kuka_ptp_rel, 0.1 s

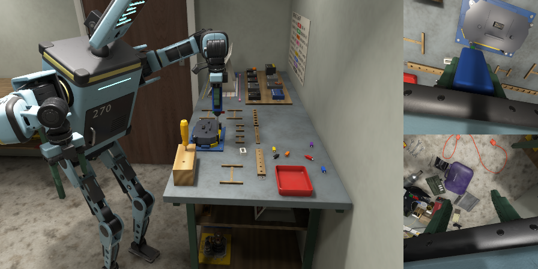R joints 126 84 -92 131 -83 96 -123, 353 -376 144, 1 0 -100, 17 99 0, 70. L joints 139 44 -102 100 -72 92 -96, 502 230 216, 0 0 -100, -50 87 0, 42. Torso joints 422. Base. Camera 1135 -778 650, -52 73 -44, 83 56 -4

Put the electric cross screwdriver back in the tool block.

L: PTP_REL {A1 0.72, A2 -0.22, A3 0.64, A4 -0.41, A5 0.74, A6 1.09, A7 0.06}
L: GRIP(31.9)
